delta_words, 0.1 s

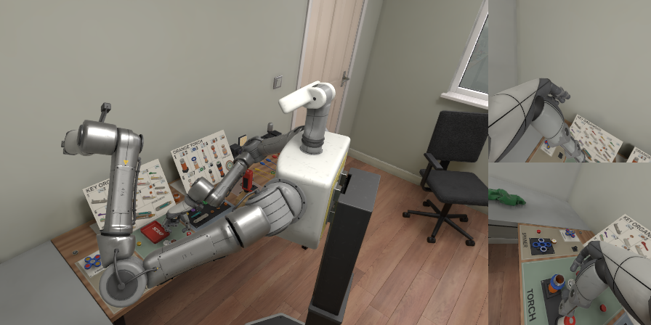R -239 1026 1042, 1 99 -16, -100 0 -7, 25, tips 15 22 122, 17 79 123, 7 47 80, -11 43 71. L -422 504 867, 8 62 78, 100 -5 -6, 104, tips 9 10 133, 25 -112 135, 6 -113 135, -11 -113 131. Base. Camera 1152, 3 53 85, 100 -5 0

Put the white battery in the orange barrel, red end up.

R right 18 up 5 away 15 tipnear 10 cw 15 tipleft 1 close 2t500501500i500497500m500500500r500500500 L right 1 away 1 B500500500
